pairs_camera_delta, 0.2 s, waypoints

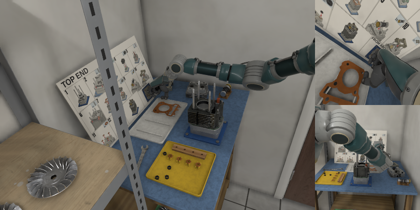R 6 -32 1110, 8 81 58, -89 -20 40, 15, tips 17 26 106, 17 69 107, 6 43 74, -10 40 66, -21 39 60. Base. Camera 1443, -10 -82 -57

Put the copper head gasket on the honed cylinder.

position x=-5 y=+27 z=-7 rotation rx=+0.1 ry=-0.1 rz=-0.2 grip=-1 thumb thumb_x=+0 thumb_y=+0 thumb_z=+0 index index_x=-1 index_y=-1 index_z=+0 middle middle_x=+0 middle_y=+0 middle_z=+0 ring ring_x=+0 ring_y=+0 ring_z=+0 little little_x=+0 little_y=+0 little_z=+0 | base forward=+0 left=+1 turn_left=+0.0
